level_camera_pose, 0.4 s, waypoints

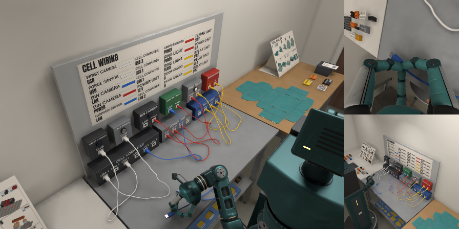R 18 925 544, -56 77 -31, 67 64 37, 1, tips 0 -6 134, 9 5 137, -9 5 137. Base. Camera 976, 1 61 79, 100 -1 0
R505731386444577469567564537001t500500500i500500500m500500500 B500500500

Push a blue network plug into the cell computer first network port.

R505717401437576484574565518000t500509494i484491485m517490485
